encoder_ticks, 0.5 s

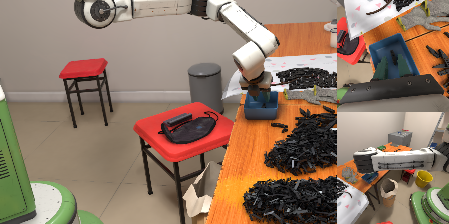R joints 0 86 108 91 -58 -97 48, 776 -256 767, 47 37 -80, 61 -79 0, 29. Torso joints 315. Camera -49 -1388 1370, 35 84 -41, 89 -43 -11
2047,3029,3277,3078,1386,950,2592,29,315

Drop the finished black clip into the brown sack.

2039,3000,3307,3036,1415,997,2608,29,316
